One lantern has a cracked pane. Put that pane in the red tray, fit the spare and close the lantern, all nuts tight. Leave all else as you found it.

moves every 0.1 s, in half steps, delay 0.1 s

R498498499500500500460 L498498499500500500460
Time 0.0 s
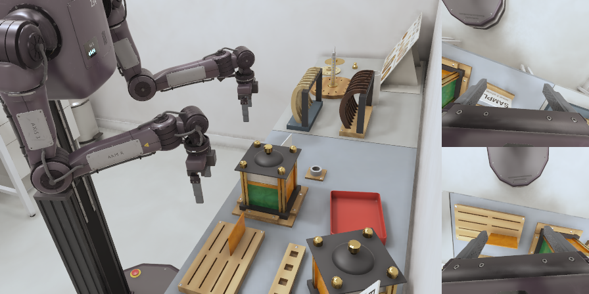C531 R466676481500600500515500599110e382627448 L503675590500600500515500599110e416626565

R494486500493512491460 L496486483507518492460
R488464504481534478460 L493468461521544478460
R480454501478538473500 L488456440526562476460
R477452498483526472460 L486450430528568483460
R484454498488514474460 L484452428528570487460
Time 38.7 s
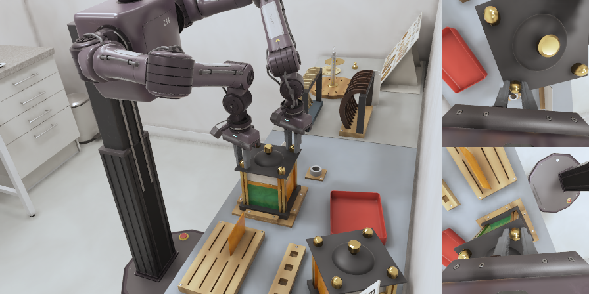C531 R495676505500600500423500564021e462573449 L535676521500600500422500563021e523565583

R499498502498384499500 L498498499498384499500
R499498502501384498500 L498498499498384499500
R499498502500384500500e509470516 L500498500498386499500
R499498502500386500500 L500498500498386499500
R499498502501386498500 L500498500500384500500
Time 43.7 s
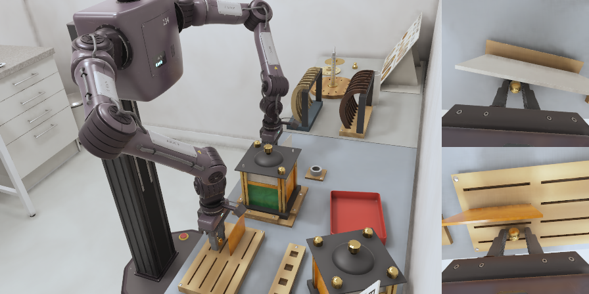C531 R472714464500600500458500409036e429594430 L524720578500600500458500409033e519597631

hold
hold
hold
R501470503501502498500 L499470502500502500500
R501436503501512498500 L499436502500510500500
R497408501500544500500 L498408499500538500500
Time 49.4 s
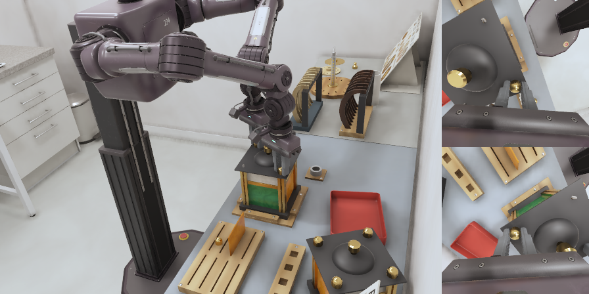C531 R523676493500600500431500573021e468569458 L508676533500600500431500573021e526574597

R498498499498384499500e508482518 L498496499498382499500
R498498499500386500500e505500508 L498496499500384500500e499518504
R498498499500386500500e502506501 L498496499500384500500e501498498
R500498500501384498500e504502506 L498496499500384500500
R500498500501384498500e502496505 L498496499500384500500e503496499
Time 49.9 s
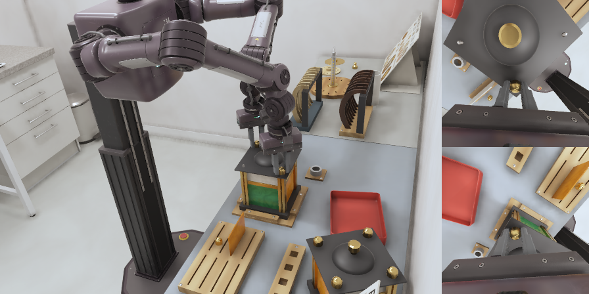C531 R523676493499600500405499470021e469564461 L508676533500600500405500469021e526579598

R500498500499384497500e503504503 L500496500500384500500e499494497
R500498500501384498500e503502503 L500496500500384500500e501498498
R500498500500384500500e502506501 L500496500500384500500e501498498
R500498500501384498500e501508498 L500496500501384498500e500502500
R500498500501386498500e502506501 L499496502501384498500e500496494
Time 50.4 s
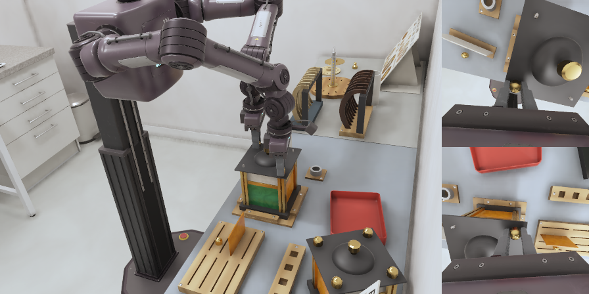C531 R522676493499600500486500401021e469564461 L508676533499600500486500401021e526579598

R499498502500384500500e502498505 L499496502500384500500
R499498502500384500500e502498505 L499496502500384500500e501494498
R499498502500384500500e503504503 L499496502500384500500e500494496
R499498502501384498500e502504501 L499496502500384500500e500504500
R499498502501384498500e502506501 L499496504500384500500e501498498
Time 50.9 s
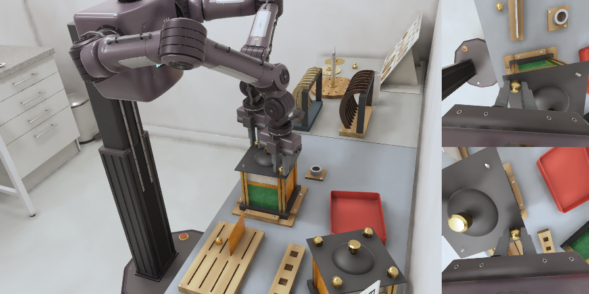C531 R522676493500600500583500444021e469563461 L508676533500600500583500445021e526579598

R499498502500384500500e502498505 L499496504500384500500
R499498502500384500500 L499496504502386501500e501498496
R499498502500392500510e507490515 L499496504502394501510e500496496
R499498502498434499509e505488515 L499496504500434500509
L497496503500478500500
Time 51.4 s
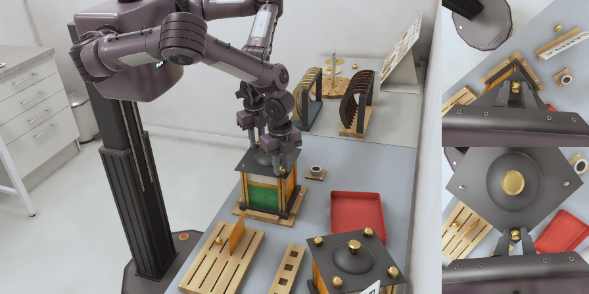C531 R523676493500600500592500540021e470561463 L508676533500600500592500540021e526579598

R499498502500498500500
L497498501500500500500
L497500501
hold
hold
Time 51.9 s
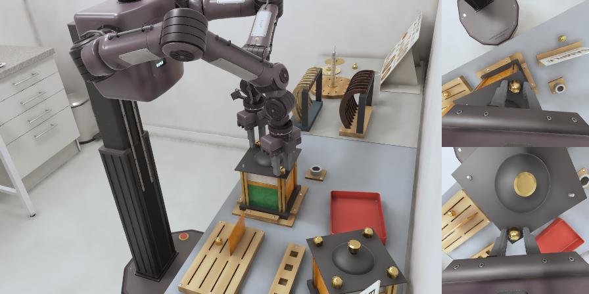C531 R523676493500600500583500556030e470560464 L508676533500600500582500557030e526579599

hold
hold
hold
R497498501501548498500 L498498499500550500500
R497498501501598498500 L498498499500600500500e500474489
R496500499500614500500 L498498499500614500500
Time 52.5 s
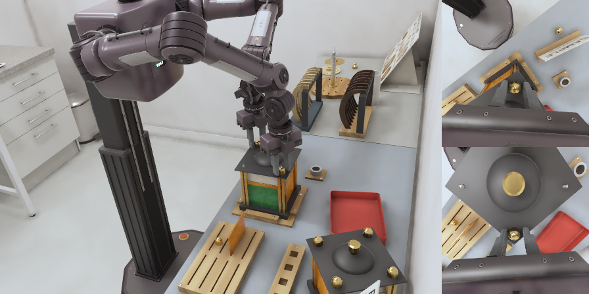C531 R523676493500600500595500533030e470561463 L508676533500600500594500533030e526579598

R496500499500616500500 L498500499500614500500
R496500500500616500500 L497500501500616500500e497474490
R497498501500616500500 L497498501500616500500
R497498501500616500500e497530490 L497498501501616498500
R497498501500616500500 L497498501498616499500
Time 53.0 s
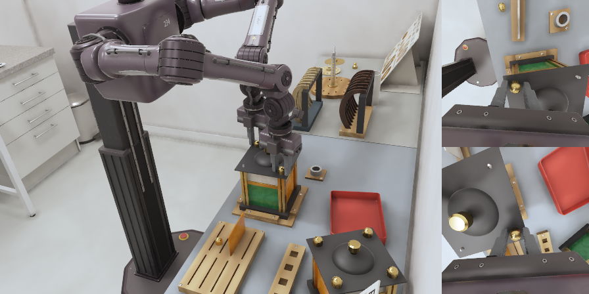C531 R523676493500600500578500437030e468571457 L508676533500600500579501438030e526571595

R497500501500616500500 L497498501500616500500e494468487
R498500499500616500500 L499498502500616500500
R498498499500614500500 L500498500500616500500
R497498501500616500500e501512503 L498498499500616500500e491472479
R497498501500616500500e505502504 L497498501500616500500
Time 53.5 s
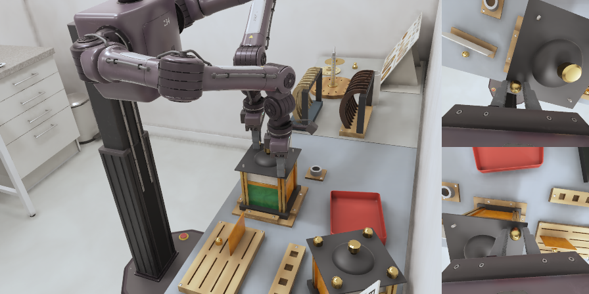C531 R523676493500600500467500406030e466579454 L508676533500600500467500405030e524563591

R499498502500614500500e504500506 L497498501498616499500
R497500501500616500500e503502503 L497500501498614499500e495488492
R497498501500616500500e501502503 L497498501500614500500e498498495
R497498501500616500500e503500503 L497498501500616500500e501504498
R497498501500616500500e503504503 L497498501500616500500e502504501
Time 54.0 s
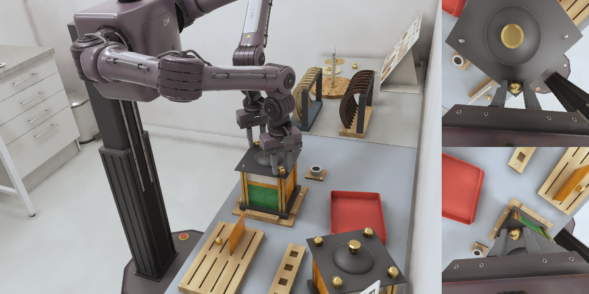C531 R523676493500600500401500489030e466579454 L508676533500600500401500488030e522557588

R497498501500616500500e503500503 L497500501500616500500e499498497
R497500501500616500500e503502503 L499500502500616500500e501504498
R497498501500614500500e503502503 L497498501500616500500e501502498
R497498501500614500500e503500503 L497498501500614500500e501502498
R497498501500616500500e503506503 L497498501500616500500
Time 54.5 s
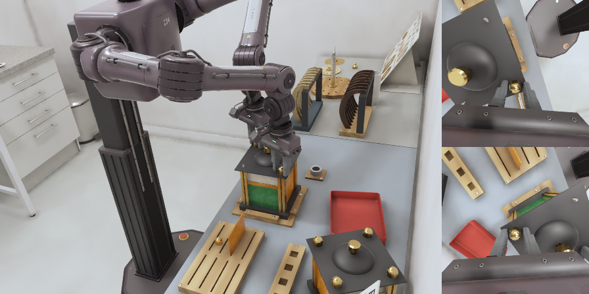C531 R523676493500600500446500584030e466579454 L508676533500600500446500584030e522557588

R497498501500608500480e505500504 L498500499500608500480
R498498499500566500500 L497500501500566500500
R498498499500522500500e505498504 L499498502500522500500
L499498502
hold
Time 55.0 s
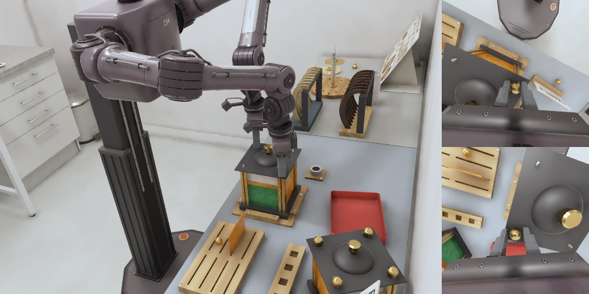C531 R523676493500600500507500600026e467579455 L508676533500600500507500600021e520554585

hold
R497498501501492498500 L499498502500490500500
R497498501501450498500 L499498502500450500500
R497498501500406500500e507476509 L499498502500406500500
R497498501500388500500 L499498502500388500500
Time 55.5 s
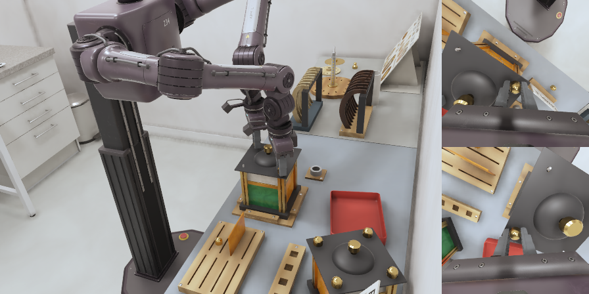C531 R523676493500600500480500598021e467578454 L508676533500600500479500598021e521555586

R497498501500384500500e509468516 L499498502500386500500
R497498501498384499500 L499498502500384500500
R497498501498384499500 L499498504500384500500
R498498499498384499500e511468523 L499498504500384500500
R498498499498384499500 L499498504500384500500
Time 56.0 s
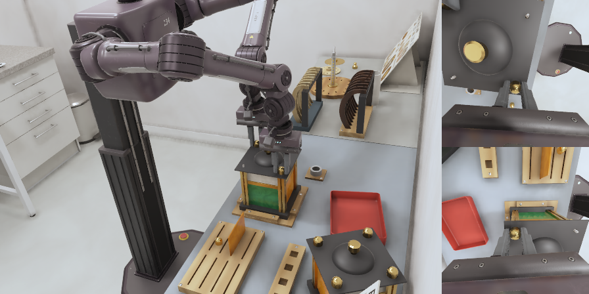C531 R523676493500600501403500525021e468569458 L508676533500600500403500524021e524564592

R498498499498386499500e507486515 L499498504500384500500
R500498500498386499500e505498508 L499498504500384500500e504524508
R500498500499384497500 L497498503502384501500
R500498500499384497500e504496508 L497498503500386500500
R500498500498384499500e502508501 L497498503500386500500
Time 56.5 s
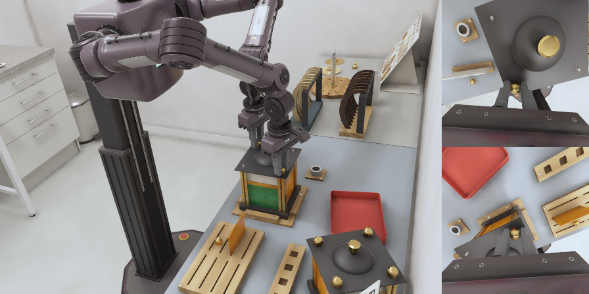C531 R523676493500600500427500431021e469563462 L508676533500600500428500431021e526572596

R500498500500384500500e503504503 L497498503499384502500
R500498500501386498500e504510501 L497498503499384502500
R500498500501386498500e502506501 L497498503500384500500
R499498502501384498500e503504503 L496498500500384500500e499502497
R499498502501384498500e504500506 L496498500500386500500
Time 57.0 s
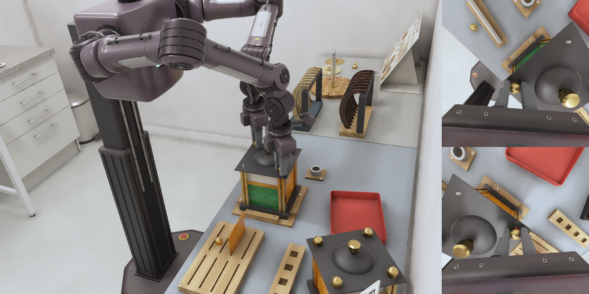C531 R522676493499600500540500409021e469563461 L508676533500600500542500409021e526580599

R499498502501384498500e504500506 L496498500500386500500e499496497
R499498502500384500500e503506503 L497498501499384502500e501498498
R499498502501384498500e502508501 L497498501499384502500e500500500
R499498502501384498500 L498498499500384500500e501500498
R499498502500384500500 L498498499500384500500
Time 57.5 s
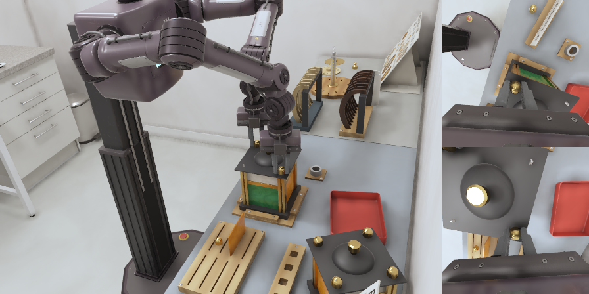C531 R523676493500600500599500485021e469563461 L508676533500600500599500486021e526579598

R499498502498392499510 L498498499500392500510e500516504
R499498502498434499508 L498498499500434500508
R499498502500478500500 L500498500498478499500
hold
L497498501500500500500
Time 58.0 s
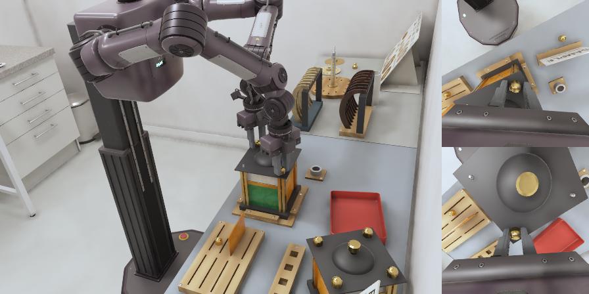C531 R523676493500600500582500557026e470558466 L508676533500600500582500557031e526581599

hold
hold
hold
R496500500500550500500 L498500499500550500500e499464485
R497500501500600500500e494548466 L497500501500600500500
R498500499501614498500 L497498501500614500500
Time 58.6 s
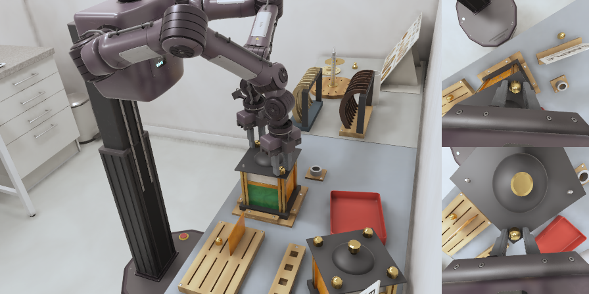C531 R523676493500600500590500543029e470559465 L508676533500600500590500543029e526578598

R497500497500614500500 L497498501500616500500
R497496501500616500500 L498498499500616500500
R497498503500616500500 L497500501500616500500
R497498501500616500500 L497498501500616500500e496472488
R497500501500616500500 L497498501501616498500
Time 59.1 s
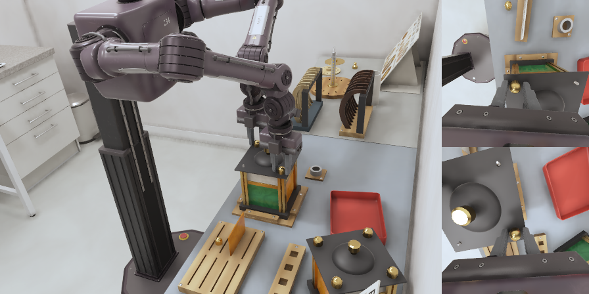C531 R523676493500600500578500437029e468571457 L508676533500600500578500438029e526571595

R497500501500616500500e498526493 L497498501501616498500
R498498499500614500500 L497498501500614500500
R497498501500614500500 L498498499500614500500e492470482
R497500501500616500500e501522498 L497500501500616500500
R498500499500616500500e503502503 L499498502500616500500e489468483
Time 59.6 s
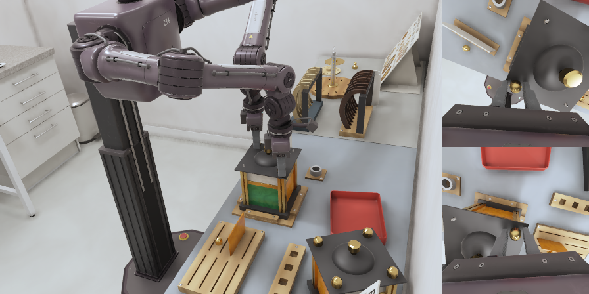C531 R523676493500600500489500401029e466578454 L508676533500600500490500401029e524563591

R497498501500616500500e505500504 L497498501499616502500
R497496503500616500500e503502503 L498498499499616502500
R497500501500616500500e502500505 L497500501498616499500e499498497
R498498499500616500500e503502503 L497498501498616499500e502506505
R499498502500616500500e504500506 L499500504500614500500e501504503
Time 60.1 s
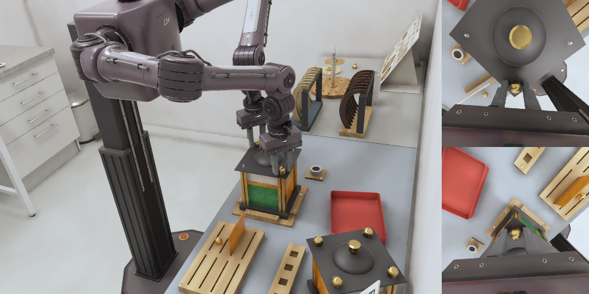C531 R523676493500600500406500467029e466579454 L508676533500600500406500466029e521556587

R497498501500616500500e503502503 L499498502500614500500e501504498
R497498501500614500500e503502503 L497498501500616500500e501502498
R497500501500614500500e503502503 L497500501500616500500e502504501
R497498501500616500500e503502503 L497500501500616500500e498502493
R497498501502616501500e501500503 L498498499500616500500
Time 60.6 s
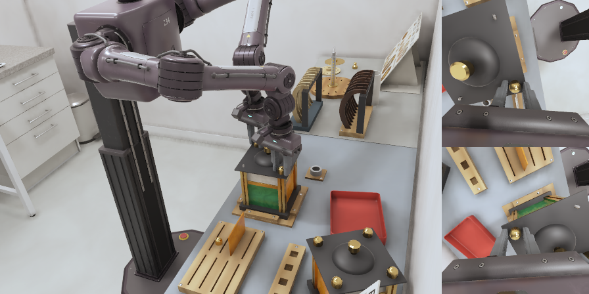C531 R523676493500600500437500578029e466579454 L508676533500600500437500577029e522556588

R497498501502608501481e501502503 L499498502500608500481
R498498499500566500500 L497498501500566500500
R498498499500522500500
R497500501
L500498500498500499500
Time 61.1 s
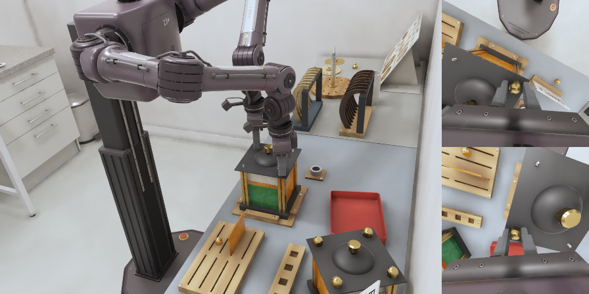C531 R523676493500600500506500600022e466579454 L508676533499600500506500600029e519552584

hold
R497500501500492500500 L499498502500492500500
R497500501500450500500 L499498502500450500500
R497498501500406500500 L499498502500406500500
R497500501498388499500e508470512 L499498502500388500500
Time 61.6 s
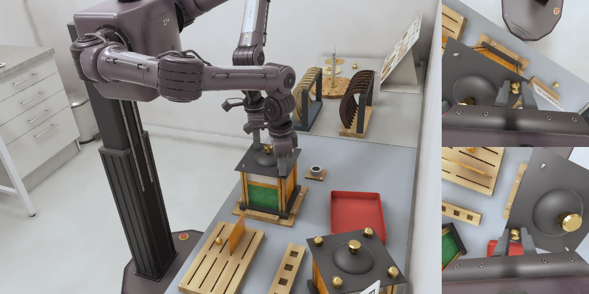C531 R523676493500600500490500599021e466578454 L508676533499600500489500599021e520554586

R497500501498384499500 L499498502500384500500
R497500501498384499500 L499498502500384500500
R498498499498386499500e510472519 L499498502500384500500
R498500499498384499500 L499498504500384500500
R498500499498384499500e509468521 L499498504500384500500e506526513
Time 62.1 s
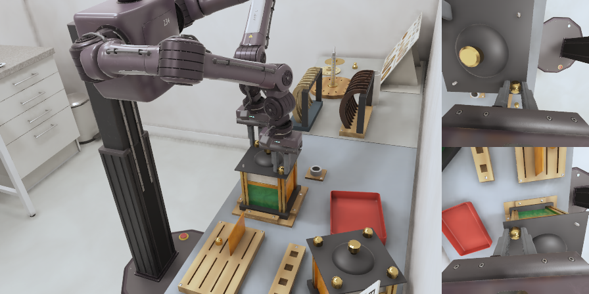C531 R523676493500600500407499536021e468570457 L508676533500600499406500535021e524563592

R498500499500384500500 L499498504502384501500
R498500499501384498500e506486513 L499498504502386501500
R500500500499384497500e504494508 L497498503500384500500
R500500500499386497500e504494508 L497498503500384500500
R500498500499386497500e504502506 L497498503499386502500
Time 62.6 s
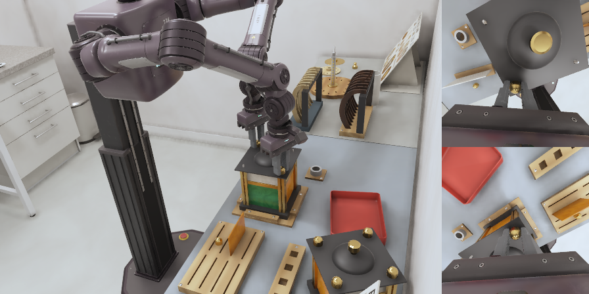C531 R522676493499600500427500431021e469563461 L508676533501600500428500431021e526571595

R500498500498384499500e502506501 L497498503499384502500
R500498500500384500500e501508498 L497498503500384500500
R502498501501384498500e501508498 L497498503500386500500
R502498501501384498500e503504503 L497498501500384500500e499514502
R501498503501384498500e504502506 L497498501499384502500e499500497
